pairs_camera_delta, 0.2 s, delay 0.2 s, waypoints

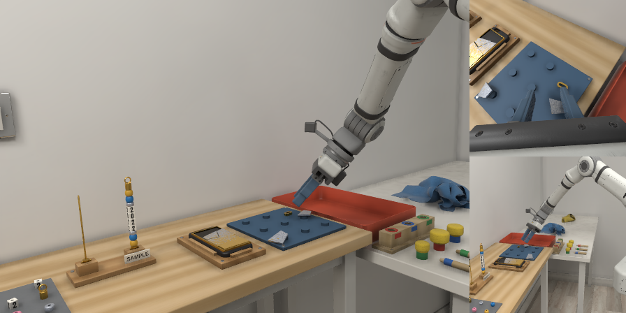R 152 97 942, -60 76 25, 22 -15 97, 42. Camera 320, -5 -98 -17

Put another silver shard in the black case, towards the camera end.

position x=+19 y=+3 z=+13 rotation rx=+1.0 ry=-5.6 rz=-0.1
